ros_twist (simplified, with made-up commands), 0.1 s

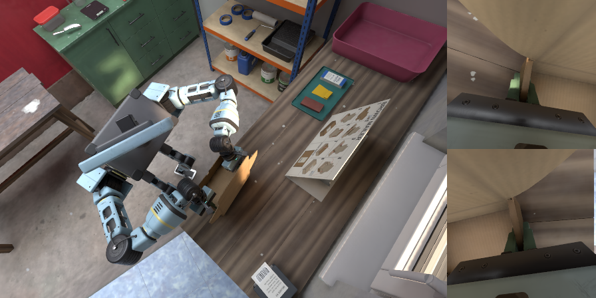R 570 -119 855, 37 -5 -93, -12 -99 1, 9. L 618 106 846, 54 -7 -84, -12 -99 0, 9. Base. Camera 786 -182 1841, -28 32 -91, 88 45 -12

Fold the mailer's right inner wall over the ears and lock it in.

right_twist: {linear: {x: 0.008, y: 0.003, z: -0.013}, angular: {x: -0.10, y: -0.04, z: 0.08}}
right_gripper: {position: 0.008}
left_twist: {linear: {x: 0.004, y: -0.006, z: 0.000}, angular: {x: 0.03, y: -0.03, z: 0.00}}
left_gripper: {position: 0.008}
cmd_vel: {linear: {x: 0.000, y: 0.000}, angular: {z: 0.00}}
